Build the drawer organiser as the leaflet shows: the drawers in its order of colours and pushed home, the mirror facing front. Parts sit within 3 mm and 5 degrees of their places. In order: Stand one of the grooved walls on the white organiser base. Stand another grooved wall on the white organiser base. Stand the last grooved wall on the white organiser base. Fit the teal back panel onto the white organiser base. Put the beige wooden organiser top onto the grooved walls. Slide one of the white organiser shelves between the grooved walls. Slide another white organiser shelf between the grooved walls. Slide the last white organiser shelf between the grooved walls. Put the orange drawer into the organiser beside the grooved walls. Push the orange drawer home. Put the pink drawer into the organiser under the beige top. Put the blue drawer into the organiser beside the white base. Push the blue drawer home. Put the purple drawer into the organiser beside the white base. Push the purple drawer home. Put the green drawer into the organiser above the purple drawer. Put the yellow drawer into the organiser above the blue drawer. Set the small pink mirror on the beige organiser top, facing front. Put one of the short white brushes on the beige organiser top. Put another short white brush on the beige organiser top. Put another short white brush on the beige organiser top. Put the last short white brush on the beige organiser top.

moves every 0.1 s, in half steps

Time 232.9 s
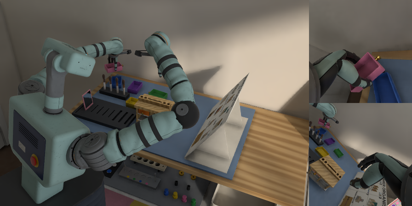C536 R507668533503600507535492593041t513513605i518566606m503566605e521656444 L440735663500600500544500410053t512494604i518429605m503428605e395687590

hold
hold
L493486489500506500500
L485470476500514500500
L478450454500524500500
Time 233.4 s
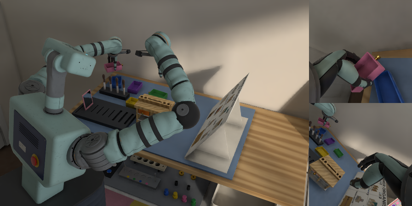C536 R508668533503600507535492593041t513513605i518566606m503566605e521656444 L439732661500600500539500408053t513494604i518429605m503428606e389685592

L471430431500536500500
L475422409498546499500
L482426394498550499500
L492436385498550499500
L500446379497550501500
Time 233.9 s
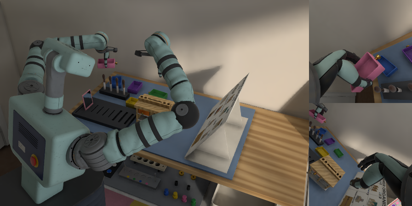C536 R507668533503600507535492593041t513513605i518566606m503566605e521656444 L434714636501600502498502400053t513494604i518429605m503428606e360674591

L508454376496550501500
L515462374496550501500
L519470373497552501500
L524476371497552501500
L530482373497550501500
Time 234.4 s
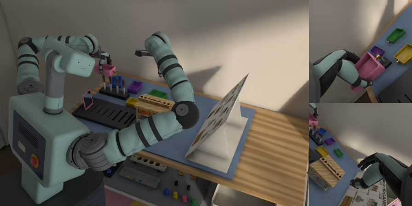C536 R507668533503600507535492593041t513513605i518566606m503566605e521656444 L438705602500600502451502413053t513494604i518429605m503428606e351669588

L534488372497550501500e522488504
L536496373496552501500
L541502372497552501500
L544508375498550499500
L548514377498550499500
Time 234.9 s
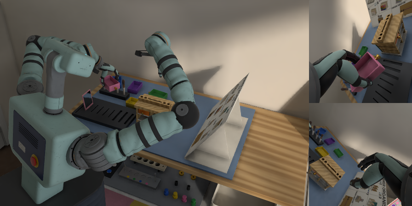C536 R508668533503600507535492593041t513513605i518566606m503566605e521657444 L448706567500600501416501445053t513494604i518429605m503428606e362667590

L550524382498552499500
L555534386498552499500
L559546393496552499500
L562556403496552499500
L563570418498552499500
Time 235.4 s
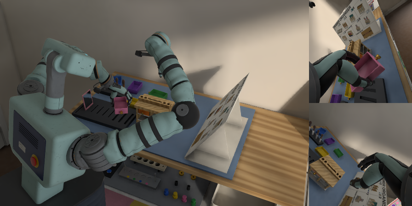C536 R508668533503600507535492593041t513513605i518566606m503566605e521657444 L463718538500600501400500491053t513494604i518429605m503428606e389677590

L565584436498552499500
L563592459499550497500
L559596483499548497500
L545584499499540497500
L530562506499528497500
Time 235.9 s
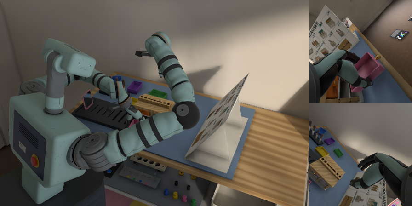C536 R508668533503600507535492593041t513513605i518566606m503566605e521657444 L479740529499600500406499533053t513494604i518429605m503428606e403701586

L515534505499516497500
L504512501
hold
hold
hold
hold
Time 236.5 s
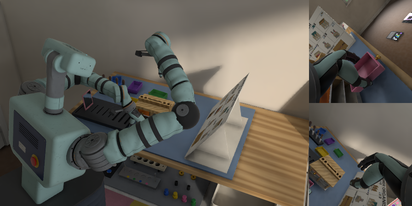C536 R508668533503600507535492593041t513513605i518566606m503566605e521657444 L482747529500600500409500542053t513494604i518429605m503428606e403705585

L499496502
L499496504
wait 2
Lt500482499
hold
L498498499
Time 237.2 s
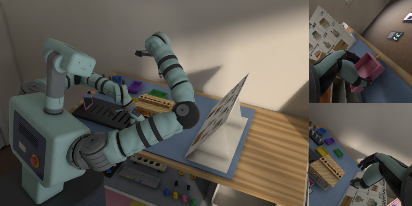C536 R508668533503600507535492593041t513513605i518566606m503566605e521657444 L482747530500600500409500542053t513494604i518429605m503428606e403705586

L498504499
L498512499
L499514502501502498500
L499512502
L500514500
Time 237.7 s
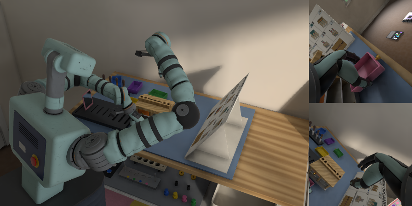C536 R508668533503600507535492593041t513513605i518566606m503566605e521657444 L482751531501600500410501543053t512494605i518429605m503428606e402707585

L499514497
L499512497
L498508499
hold
hold
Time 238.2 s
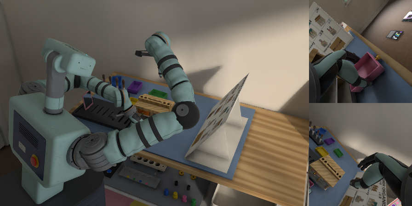C536 R508668533503600507535492593041t513513605i518566606m503566605e521657444 L482754531501600500410501543053t512494605i518429605m503428606e402709585

hold
Rt500494500i500506500m500505500 L498502499498500499500t501491500i500506500m500503500
Rt500489500i500511500m500511500 Lt500499500i500500501m500500501
Rt500484500i500516500m500516500 Lt500501500i500499500m500499500
Lt500502500i500499500m500498500
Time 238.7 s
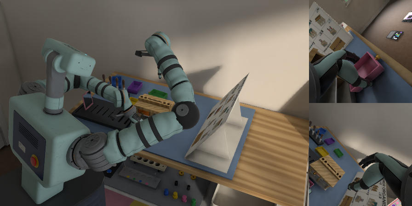C536 R508668533503600507535492593065t513501605i518579606m503578605e521657444 L482754531501600499410501543056t512496604i518427606m503427606e402710585

Lt500502500i500498499m500498499
Lt500503500i500497500m500497500
Lt500508500i500491500m500492500
Li500491500m500492500
Lt501505500
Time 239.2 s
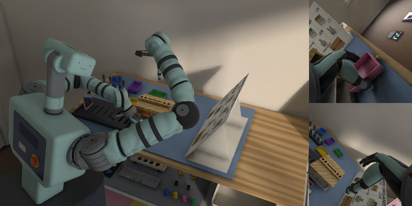C536 R508668533503600507535492593074t513496605i518582606m503583605e521657444 L482754531501600499410501543073t512504605i518418605m503419606e402710585

hold
L498490499
L498482499
L498470499
L496460499
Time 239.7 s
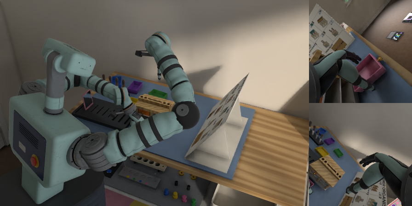C536 R508668533503600507535492593074t513496605i518582606m503583605e521657444 L482750531501600499410501543074t513504605i518417605m503418606e402708585

L497454501
L497452503500502500500
R494506498501496498500 L493436513
R487522495501486496500 L490410528499504497500
R475544493500472494500 L487396544498506495500
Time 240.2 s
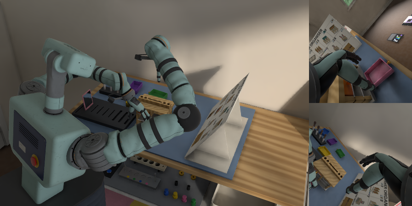C536 R506672532505600508528491596074t513496605i518582606m503583605e522658443 L481731536503600499411503545074t513504605i518417605m503418606e400696588

R465570490501458490500 L481394559497506497500
R460588488503448486500 L476400574499504497500
R456596487503444486500 L475408584499504497500
R456598487503444486500 L472418592497506497500
R456600487501442485500 L471432596497506497500
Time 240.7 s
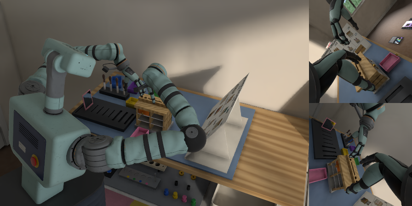C536 R495698530513598515477488597074t513496605i518582606m503583605e528676438 L475706558506600496413507550074t513504605i518417605m503418606e387684592

R456600487501442485500 L475454584499504497500
R458600487503442486500 L480474563
R460600488503442486500 L487488536501502498500
R462600487501444485500 L495496513
R466598488500444487500
